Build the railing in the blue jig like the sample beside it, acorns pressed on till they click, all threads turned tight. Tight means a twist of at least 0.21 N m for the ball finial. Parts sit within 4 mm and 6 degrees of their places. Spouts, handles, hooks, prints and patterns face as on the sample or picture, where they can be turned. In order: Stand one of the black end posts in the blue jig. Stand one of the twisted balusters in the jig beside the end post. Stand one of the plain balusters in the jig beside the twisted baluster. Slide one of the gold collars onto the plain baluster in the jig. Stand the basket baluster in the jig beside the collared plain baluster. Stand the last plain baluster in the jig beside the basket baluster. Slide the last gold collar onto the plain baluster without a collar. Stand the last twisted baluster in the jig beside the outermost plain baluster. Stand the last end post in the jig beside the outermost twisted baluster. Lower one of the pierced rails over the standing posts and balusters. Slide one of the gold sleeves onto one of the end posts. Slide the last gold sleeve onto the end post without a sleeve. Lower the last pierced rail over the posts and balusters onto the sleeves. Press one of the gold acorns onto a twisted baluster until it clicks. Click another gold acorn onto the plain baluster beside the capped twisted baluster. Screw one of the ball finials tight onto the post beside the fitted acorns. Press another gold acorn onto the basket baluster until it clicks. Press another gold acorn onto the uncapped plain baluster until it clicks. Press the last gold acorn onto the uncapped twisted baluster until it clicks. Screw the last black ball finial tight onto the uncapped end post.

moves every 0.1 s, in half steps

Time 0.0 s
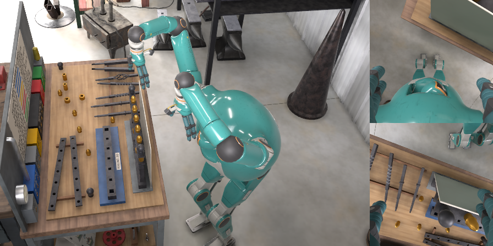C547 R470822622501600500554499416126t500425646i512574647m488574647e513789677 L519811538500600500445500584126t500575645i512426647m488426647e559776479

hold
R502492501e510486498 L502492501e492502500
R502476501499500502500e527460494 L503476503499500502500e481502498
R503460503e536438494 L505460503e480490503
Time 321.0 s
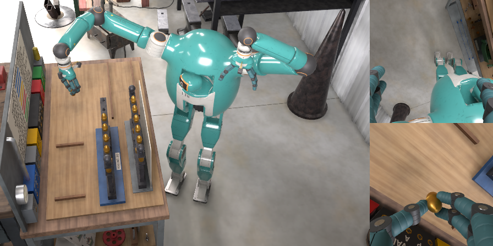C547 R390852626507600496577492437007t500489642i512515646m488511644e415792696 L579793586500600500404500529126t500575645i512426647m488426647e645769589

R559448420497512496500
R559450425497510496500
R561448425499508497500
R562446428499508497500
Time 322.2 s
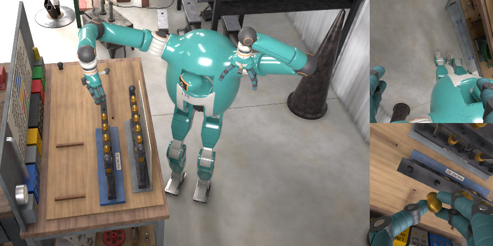C547 R430819579509599494564490424007t500489642i512515645m488511644e418783655 L579793586500600500404500529126t500575645i512426647m488426647e645769589

R518498478
R506506492
R501506498
hold
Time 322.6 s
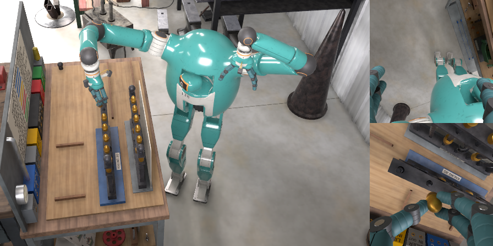C547 R432819577509599494564490424007t500489642i512515645m488511644e419783652 L579793586500600500404500529126t500575645i512426647m488426647e645769589

Rt500532478i500464477
hold
R501502503
R505508507
R509512509
R511514510
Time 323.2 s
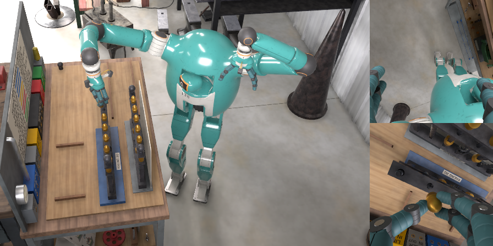C547 R432821578509599493564489424007t500489642i512515645m488511644e419783653 L579793586500600500404500529126t500575645i512426647m488426647e645769589

R512516511
R507514508
R501512503e500496504
R500514500
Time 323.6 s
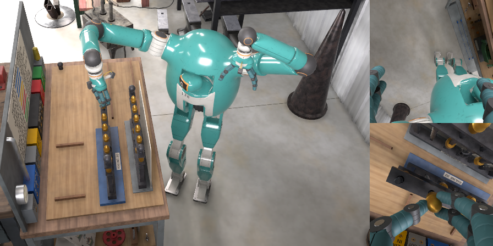C547 R434824580509599494564490424007t500489642i512515645m488511644e418783655 L579793586500600500404500529126t500575645i512426647m488426647e645769589

R500514500
R500518500
R500518500
R500510500
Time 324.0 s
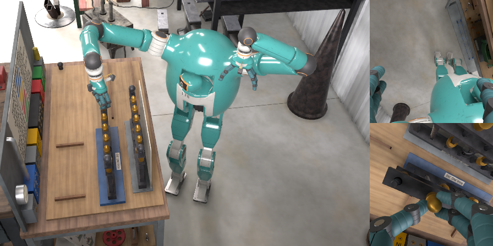C547 R434828580509599494564489424007t500489642i512515645m488511644e418784656 L579793586500600500404500529126t500575645i512426647m488426647e645769589

R500502500
Rt500532479i500464476m500475486
hold
R498504499
R500512500
R500520500
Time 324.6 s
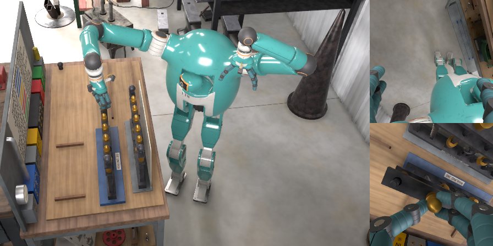C547 R434828579509599493564489424007t500489642i512515645m488511644e418784656 L579793586500600500404500529126t500575645i512426647m488426647e645769589

R498524499
R498528499
R498528499t500535474i500469483m500473484
R496526498
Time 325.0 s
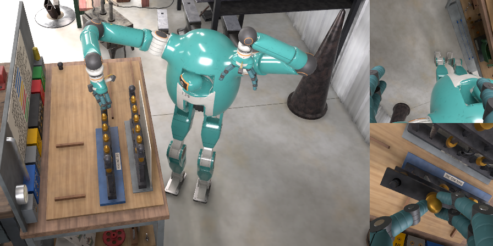C547 R435829580509599492564488424007t500489642i512515645m488511644e417785656 L580793586500600500404500529126t500575645i512426647m488426647e645769589

R496514498
R496500498
R498492499
R500488500
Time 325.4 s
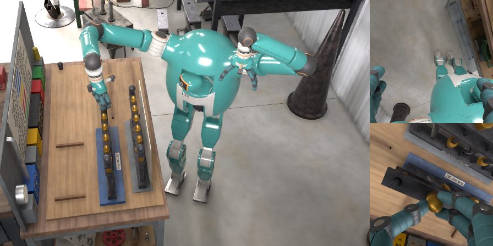C547 R434829580509599494564490424007t500490642i512516645m488511644e417785656 L579793585500600500404500529126t500575645i512426647m488426647e645769589

hold
R501490498
hold
hold
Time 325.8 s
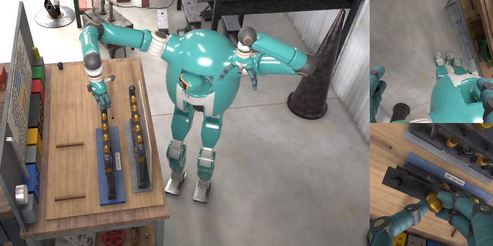C547 R434828579509599494564489424007t500490642i512516645m488511644e418784656 L579793586500600500404500529126t500575645i512426647m488426647e645769589

hold
R502496501t500527483i500475488m500479489
R502500501t500510495i500491497m500492497
Rt500499500i500501500m500501500
Rt500498500i500502500m500502500
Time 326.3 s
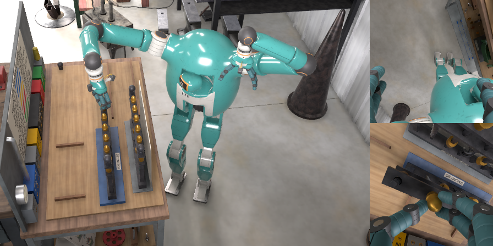C547 R434828579509599493564489424010t500488642i512517646m488512644e418784656 L579793586500600500404500529126t500575645i512426647m488426647e645769589

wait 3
Rt500501499i500499499
Ri500498499
hold
R499504502t500502500
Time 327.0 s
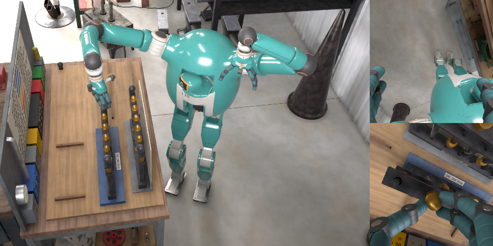C547 R434828579509599493564489424013t500486642i512519645m488514644e418784656 L579793586500600500404500529126t500575645i512426647m488426647e645769589

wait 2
Ri500498500
Rt500501499
R500498500t500490501i500507500m500511501
R500492500t500476502i500519500m500524501
R500478500t500469502i500525500m500528501
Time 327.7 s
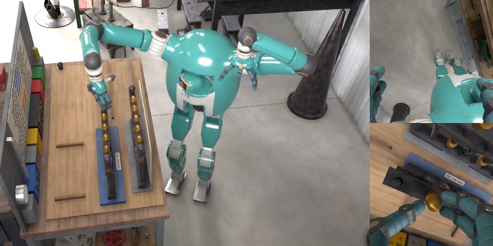C547 R434828580509599494564489424029t500478643i512525646m488523645e418784656 L579793586500600500404500529126t500575645i512426647m488426647e645769589

R500464500t500479502i500517501m500518501
R496458507t500491501i500507501
R490462520
R478472538501496498500
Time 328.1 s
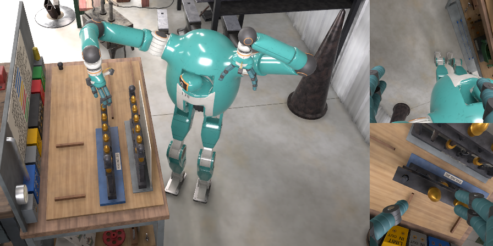C547 R433820581509599493564489424066t500458645i512542647m488541646e418782657 L579793586500600500404500529126t500575645i512426647m488426647e645769589

R465488560501494498500
R456504577500492500500
R449514586500492500500
R448516588503492499500
